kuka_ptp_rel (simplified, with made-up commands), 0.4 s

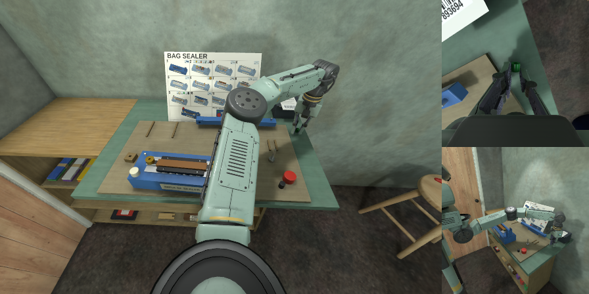R joints 5 102 100 55 -105 -89 -29, 791 -356 33, 0 1 -100, -51 -86 -1, 16. Torso joints 609. Base. Camera 236 -3 519, 69 -2 -73, -4 -100 0

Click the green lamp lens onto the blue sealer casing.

PTP_REL {A1 -0.38, A2 5.02, A3 4.03, A4 7.01, A5 4.86, A6 -4.98, A7 14.05}
GRIP(9.6)
